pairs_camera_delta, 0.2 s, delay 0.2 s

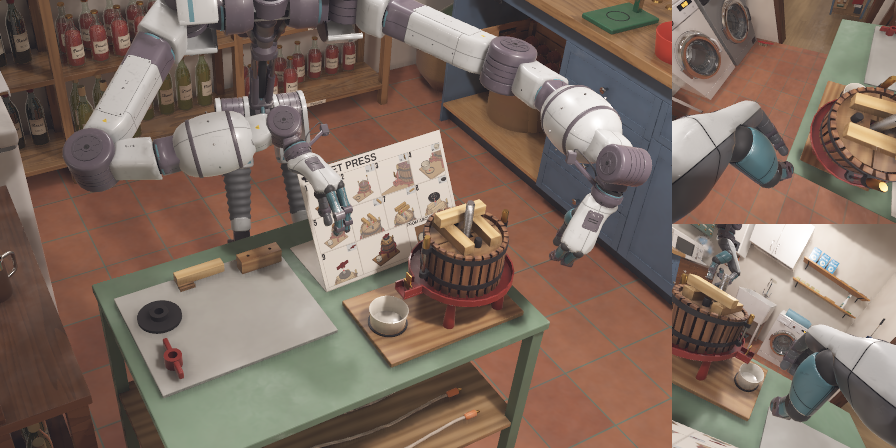R -3 -5 1978, 20 91 35, 47 22 -86, 53, tips 21 21 153, 30 94 154, 6 95 155. L 490 52 1896, -18 35 92, 30 -87 39, 3, tips 21 -41 153, 24 -76 155, 9 -54 93. Base. Camera 1449, 3 -78 -62

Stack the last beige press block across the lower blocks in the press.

R: position x=-106 y=+27 z=+46 rotation rx=+8.1 ry=-3.7 rz=+6.1 grip=+1 thumb thumb_x=+0 thumb_y=+0 thumb_z=+0 | L: position x=+0 y=-1 z=-1 rotation rx=-0.1 ry=+0.0 rz=+0.0 grip=+1 thumb thumb_x=+0 thumb_y=+0 thumb_z=+0 index index_x=+0 index_y=+0 index_z=+0 middle middle_x=+0 middle_y=-1 middle_z=-1 | base forward=+0 left=+0 turn_left=+0.0
